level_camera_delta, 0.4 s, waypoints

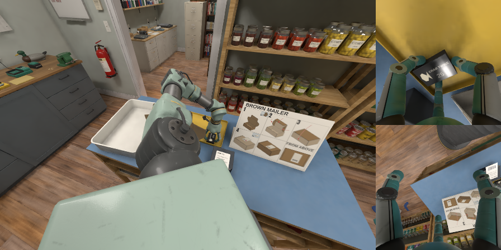R 420 274 1, 0 100 0, -26 0 96, 142, tips 0 -82 147, 71 41 147, -71 41 147. L 161 678 517, 0 100 0, 36 0 93, 59, tips 0 38 146, 33 -19 149, -31 -17 149. Base. Head 75 47. Camera 699, 0 73 68, 100 0 0

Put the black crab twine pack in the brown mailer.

R500500500500500500489t500512500i490494500m510494500 L501481500500500499485t500499499i494503499m506501499 B500500500
